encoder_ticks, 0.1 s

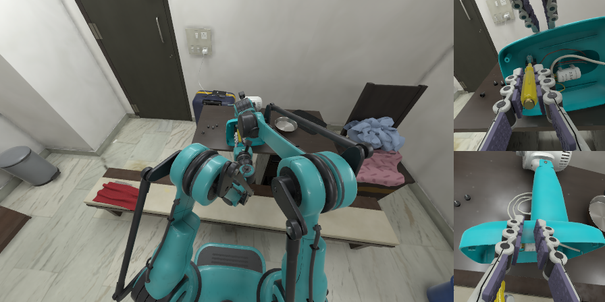R joints -17 30 112 -20 48 -154, 769 -22 213, 72 -4 -70, -4 -100 2, 17. L joints -30 37 157 -81 40 81, 663 -1 162, 98 17 -11, 16 -99 -4, 14. Torso joints 14. Camera 50 7 766, 64 6 -77, 9 -100 0
1856,2389,3326,1822,2589,299,17,1705,2472,3837,1130,2504,2965,14,14

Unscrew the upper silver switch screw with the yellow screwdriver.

1857,2392,3327,1827,2593,297,17,1710,2472,3836,1138,2502,3303,0,13
